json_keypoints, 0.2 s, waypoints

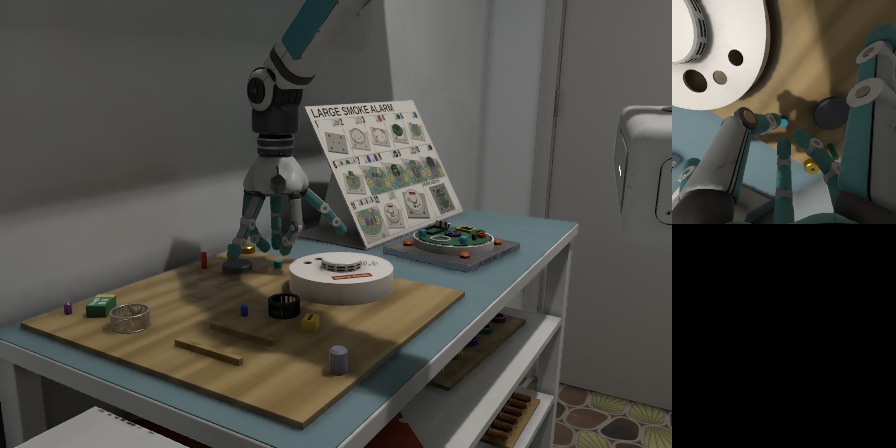R 662 -227 50, 0 0 -100, 91 -41 0, 23, tips 0 -19 147, 111 -36 131, 12 16 146, -11 16 146, -112 -37 129. Base. Camera 187 655 326, 38 -90 -23, -92 -39 0
{"arm": {"points": [662.3, -227.6, 169.9, 642.9, -218.4, 49.9, 682.1, -235.9, 49.9], "thumb": [0.0, -19.4, 146.7], "index": [111.2, -36.4, 130.7], "middle": [11.9, 15.8, 146.4], "ring": [-11.3, 15.6, 146.4], "little": [-112.4, -36.8, 128.9]}, "base": [0.0, 0.0, 0.000]}

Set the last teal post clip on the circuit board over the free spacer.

{"arm": {"points": [664.3, -228.4, 159.7, 644.0, -219.5, 39.8, 683.5, -236.9, 39.6], "thumb": [0.0, -19.5, 146.7], "index": [112.6, -37.0, 129.2], "middle": [11.9, 15.9, 146.4], "ring": [-11.3, 15.7, 146.4], "little": [-112.3, -36.9, 129.2]}, "base": [0.2, 0.2, 0.000]}
